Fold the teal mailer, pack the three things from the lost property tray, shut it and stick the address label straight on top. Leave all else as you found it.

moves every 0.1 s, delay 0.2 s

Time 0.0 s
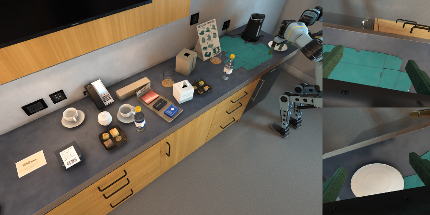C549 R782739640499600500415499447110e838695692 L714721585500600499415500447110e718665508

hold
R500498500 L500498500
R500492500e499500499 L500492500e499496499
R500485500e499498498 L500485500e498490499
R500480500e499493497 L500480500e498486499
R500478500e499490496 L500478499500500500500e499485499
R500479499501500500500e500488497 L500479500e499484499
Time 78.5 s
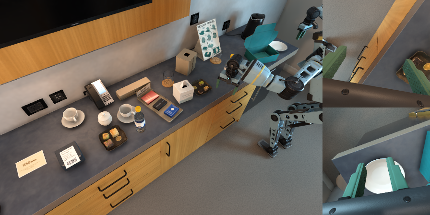C549 R786724638500600500413500451036e863659633 L595719478501600500418501557100e660677440

B499508497
B498511496
B498514495
B498516494
B498518493
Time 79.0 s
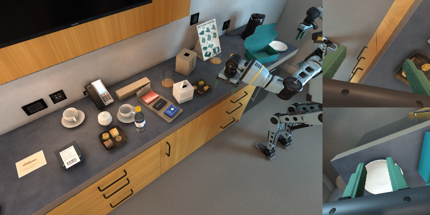C549 R785724636500600500412500452036e861659629 L591719477500600500419501558100e656677438

B497520492
B497523492
B496525491
B496527490
B496529489
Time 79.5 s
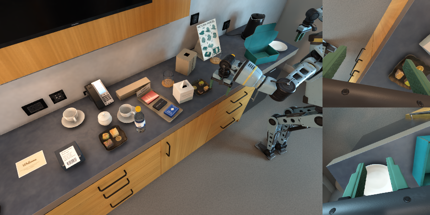C549 R779724629500600500411500455036e855659620 L582719476500600500420501560100e644677435

B496531488
B496533487
B495534487
B495535487
B495537486
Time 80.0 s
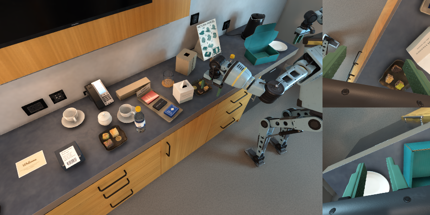C549 R771724620500600500409500459036e846659606 L567719475500600500423501564100e627677432

B495538485
B495538485
B495539485
B495540485
B495540485
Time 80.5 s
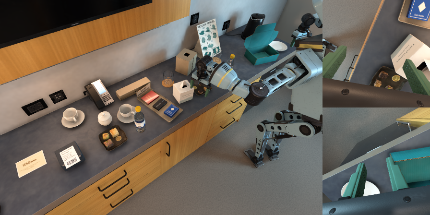C549 R761724609500600500407500463036e837659594 L550719475501600500426501568100e610677429

B495540485
B494540485
B494540485
B495539485
B495539485
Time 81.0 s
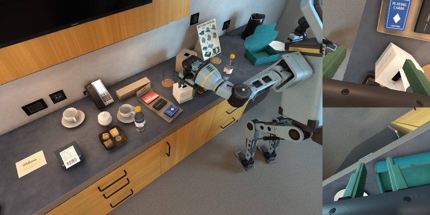C549 R748724597500600500405500469036e821659575 L529719476500600499431501572100e584677426

B495538485
B495537486
B495536487
B495535487
B496533487
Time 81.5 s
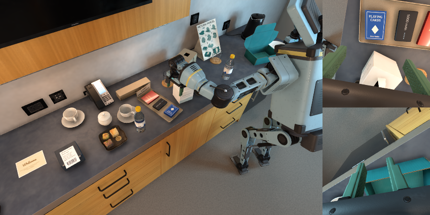C549 R736724586500600500403500474036e807659561 L511719478500600500435501576100e563677425

B496531488
B496530489
B496528490
B496526490
B497524491
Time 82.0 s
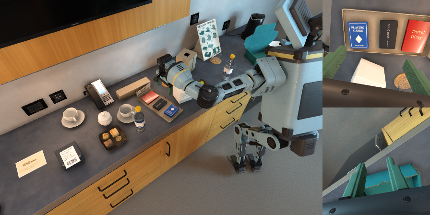C549 R725724578500600500402500479036e796659550 L495719480500600499438501579100e545677425

B497522492
B497519493
B498516493
B498514494
B498512496
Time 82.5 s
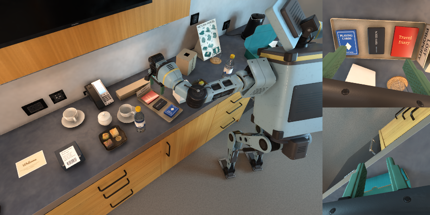C549 R718724573500600500402500482036e788659543 L485719482500600499441501581100e534677426

B499509497
B499506498
B500503498
hold
hold
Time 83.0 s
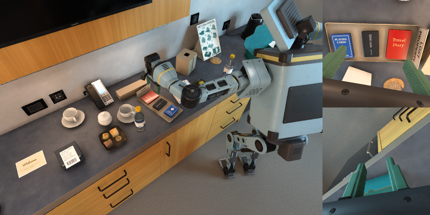C549 R714724571500600500401500483036e785659540 L480719483500600499442501581100e529677426

hold
hold
L505517501500497500500
L510534502500493500500
L512541503500492500500
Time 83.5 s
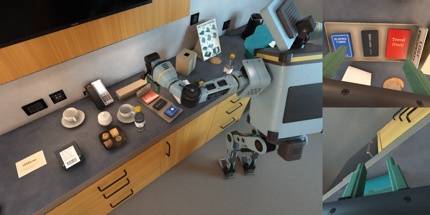C549 R715724571500600500401500483036e785659540 L480719484500600500442500581100e529677425

L512541503501492500471e504506493
L512541502501492500500e503507495
L512540503501492500500e502505497
L512540503500492500500e500503501
L512537502500492500500
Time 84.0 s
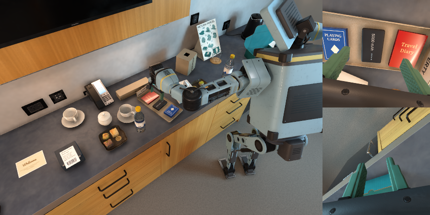C549 R715723571500600500401500483036e785659540 L487742485500600500430500571074e531680423

L507523502
hold
hold
hold
hold
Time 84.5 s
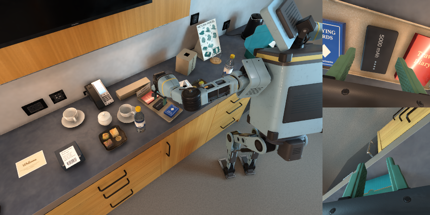C549 R715724571500600500401500483036e785659540 L491754486500600500424500565071e531680423

hold
L500510501500499500500
L500520502
L500524502500499500500
L500522501
L500514500
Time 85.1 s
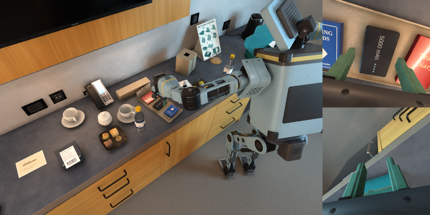C549 R715724571500600500401500483036e785659540 L491758487500600500424500565071e530680425

hold
hold
L501500501500500500477
hold
L500500500
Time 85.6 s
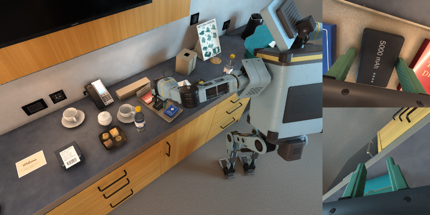C549 R715724571500600500401500483036e785659540 L491765487500600500423500564070e529679427

hold
L500498500
L499488501e503503494
L496478504
L487480512500501500500
L478487521500503500500
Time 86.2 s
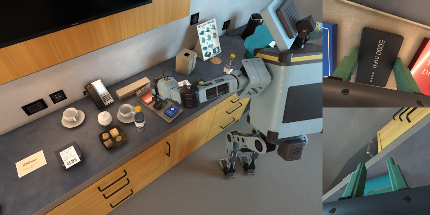C549 R714724571500600500401500483036e785659540 L490761487500600500423500564059e529680426

L473495526500504500500
L472500527500504501500
L473503526500504501500
L475506524500503500500
L484509515
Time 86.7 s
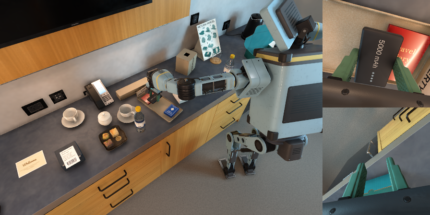C549 R714724571500600500401500483036e785659540 L478757499500600500427500568059e524675446

L494511505500501501500
L500508499
L501503499500500500511
L500502499
hold
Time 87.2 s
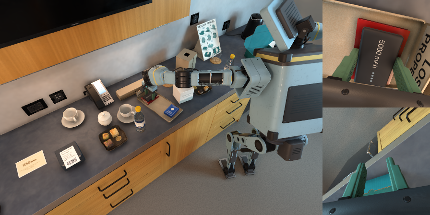C549 R715723571500600500401500483036e785659540 L473761504500600500429500570060e523674456

hold
L499499500
L499488500
L503477498
L516482487500499501500
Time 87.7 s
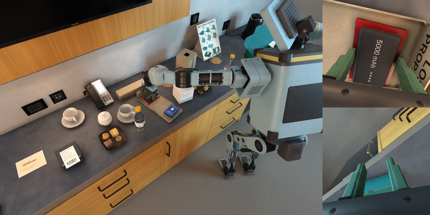C549 R715724571500600500401500483036e785659540 L472760504500600500429501570070e523674456

L529493476500498500500e505504450
L535499470500497500500
L536500469500497500507
L537500471
L537500470500498499500
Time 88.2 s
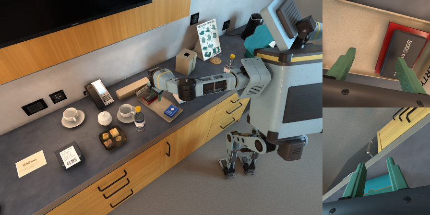C549 R715724571500600500401500483036e785659540 L487754493499600500426499567077e527676431

L537500470500498499500e519503460
L536500470500498499500e521503462
L536500471500497499500e523501463
L534500472
L521500483
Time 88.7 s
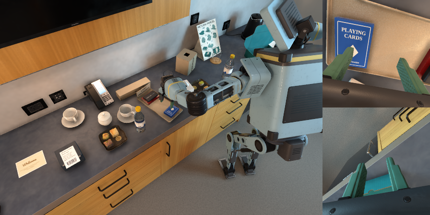C549 R715724571500600500401500483036e785660540 L506754476499600500424499564077e538677410

L507500494
hold
hold
L499509500500499500500
L499518499
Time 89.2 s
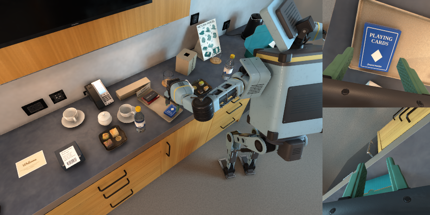C549 R715724571500600500401500483036e785660540 L512754472500600500423500564077e541676405

L498522498500499500500e497505504
L498520499500499500500
L499512500
hold
L500503499500500500477
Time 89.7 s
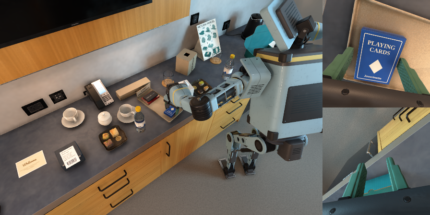C549 R715724571500600500401500483036e785659540 L511763472500600500422500563077e540677407

hold
L498502500501500501500
hold
L497496502
L495484504
L490478509
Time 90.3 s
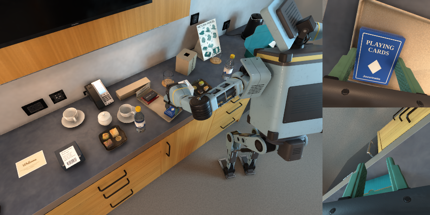C549 R715724571500600500401500483036e785659540 L511763471501600499422501562065e540677407

L482480516500501500500e492501511
L474485522500502500500
L472488525500502500500
L472491525500502500500
L471494525500502501500
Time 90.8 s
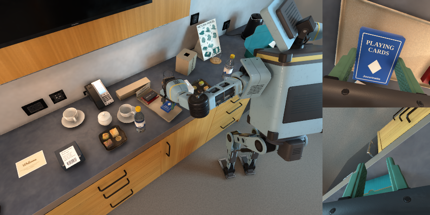C549 R715724571500600500401500483036e785660540 L502754479500600500423500564065e535676415

L471498525500503501500
L471501525
L471502525500502500500
L471503524500502500500
L471503524500503501500
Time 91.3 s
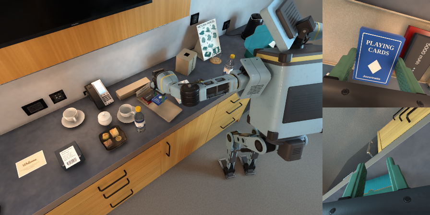C549 R715724571500600500401500483036e785660540 L486752493500600500426500567065e526675434

L471503525500503501500
L478505519
L489509509
L497509501
L500505498
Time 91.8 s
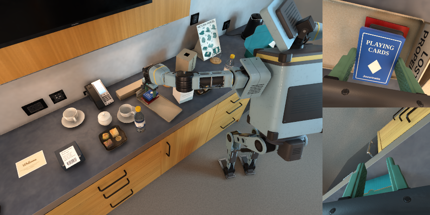C549 R715724571500600500401500483036e785660540 L473754505500600500429500570065e523674453

L500504499500500501528
hold
hold
hold
hold
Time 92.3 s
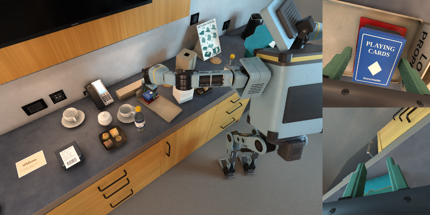C549 R714724571500600500401500483036e785660540 L472757505500600500429500570093e523675453

hold
hold
L500508500
L500516500
L500519500
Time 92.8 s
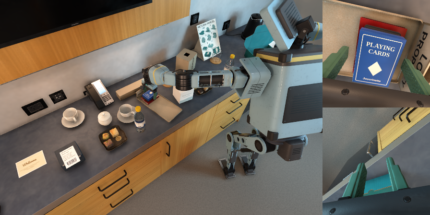C549 R715724571500600500401500483036e785660540 L472758504500600500429500570093e523675454

L500517500
L500510499
hold
hold
L500501500500500500475
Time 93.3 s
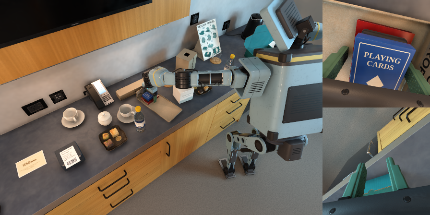C549 R715724571500600500401500483036e785660540 L472764504500600500429500570093e523676457

hold
hold
hold
hold
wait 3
L500496501
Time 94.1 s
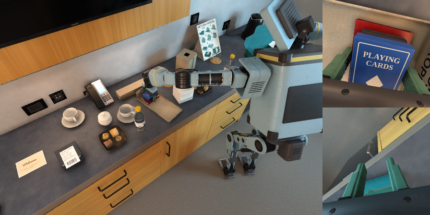C549 R715724571500600500401500483036e785660540 L472764504500600499429500570079e523676457

L500488501
L501472501
L504456502
L506446502
L507444502
L507445503
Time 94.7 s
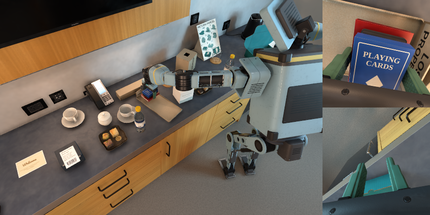C549 R715724571500600500401500483036e785660540 L474751505499600500429500570079e524674449

L508445503500499499500
L511446504500497499500
L516448506500495500500
L524452509500493500500
L533459512500492499500
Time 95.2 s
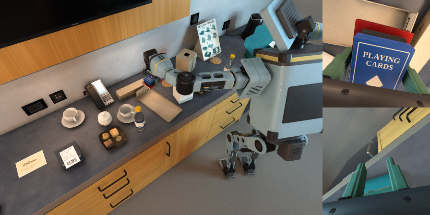C549 R714724571500600500401500483036e785660540 L478721506500600500427500568079e524672444

L542469514500492499500
L548479516500493499500
L552488517500493499500
L553495518500492499500
L554499518500492499500
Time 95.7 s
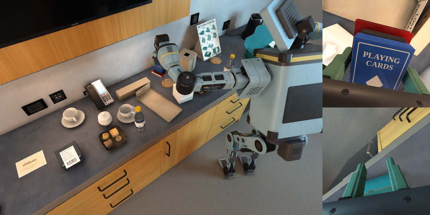C549 R715724571500600500401500483036e785660540 L499704513499600500418499557079e524671443

L554500518500493498500
L554500518500493498500
L555500518500492499500
L555500517500492499500
L555500518500493499500
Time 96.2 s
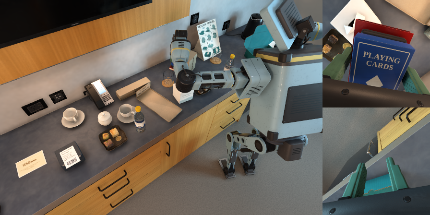C549 R715724571500600500401500483036e785660540 L526704522499600500410499544079e524669449

L555500518500493498500
L554500517500492499500
L554500517500492499500
L554499517500493499500
L553499517500493499500
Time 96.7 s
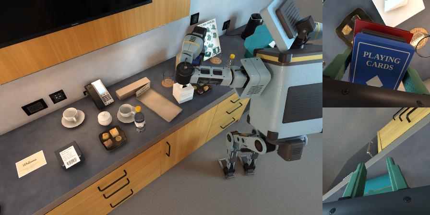C549 R714724571500600500401500483036e785660540 L555704531499600500405499530079e524668466

Re500500501 L553500517500493499500e512464537
L553500517500492499500e515460537
L557500518500491499500e521467545
L556501516499492500500e523483547
L552498517500492499500e526486544
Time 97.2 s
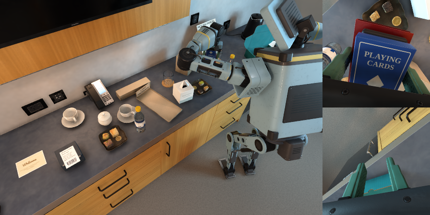C549 R714724571500600500401500483036e785660540 L583704540499600500401499516079e531656489

L552499517500492499500e530488544
L552499517501493499500e533488541
Re500498501 L553499517501493499500
L552498517500492500500
L552498516500492500500
